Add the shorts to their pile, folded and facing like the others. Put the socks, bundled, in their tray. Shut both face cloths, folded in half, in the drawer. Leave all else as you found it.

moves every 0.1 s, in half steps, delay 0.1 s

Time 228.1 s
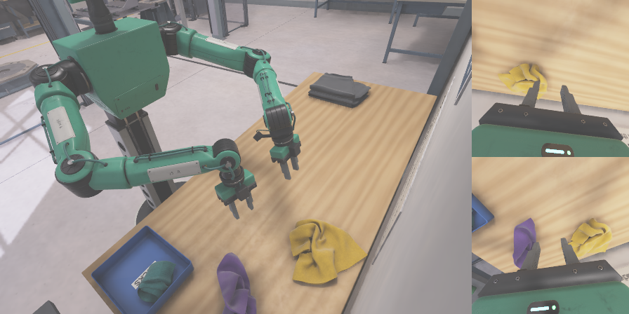C542 R489664368511599487588497548047e390607366 L534664404522596482563500578047e510604507

R502492514508534503500 L514494500495502494500
R504492516507534502500 L514494500496502493500
R502494514507532502500 L514492500496500493500
R502494514507532502500 L514492498495500494500
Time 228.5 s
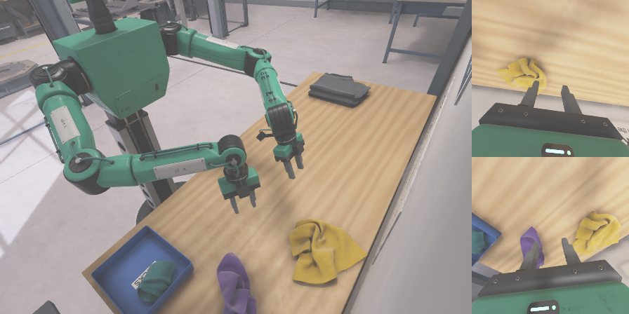C542 R491663371507599490596496527047e393607368 L537663404526594479564500577047e511604508

R501494516507534502500e519496512 L514492498496500496500
R502492514507534502500 L513492499496500496500
R502492514507532502500 L513492499495502494500
R502494517508532503500 L514494500495502494500
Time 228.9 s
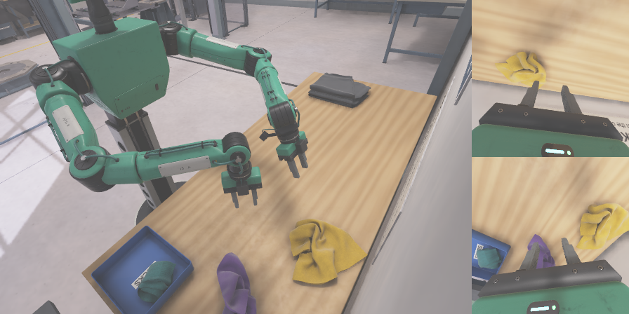C542 R491662374503600494600497501047e396607370 L540662403529592475564500577047e511604509

R504494516508532503500 L516492499495500494500
R502492514507532502500 L516492499495500494500e502494496
R502492514506530503500 L513492499497500494500
R501496510504520502500 L506494500499500496500
